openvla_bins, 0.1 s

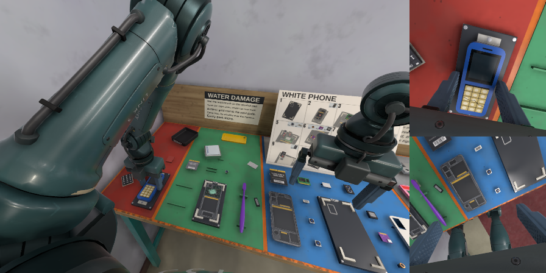R 258 115 339, 0 80 60, 87 29 -39, 110. L -187 165 545, -1 80 60, 97 16 -20, 55. Base. Head 29 37. Camera 488, 0 -80 -60

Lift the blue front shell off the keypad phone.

128 128 128 128 128 128 255 128 128 128 128 128 128 87 128 128 128 128 128
